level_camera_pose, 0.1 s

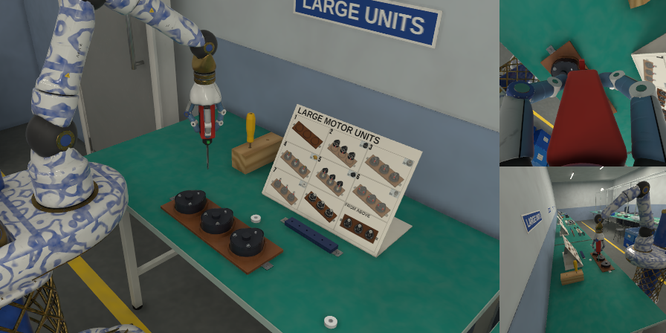R -120 637 1268, 0 100 0, 94 0 -35, 38, tips 0 -29 145, 27 14 146, -19 11 146. Base. Camera 871, 0 51 86, 100 -1 0
R470659567500600500594500465038t500500500i500500500m500500500 B500500500

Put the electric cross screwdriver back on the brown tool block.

R470659567500600500594500465023t501534482i466468471m523488487 B502500500
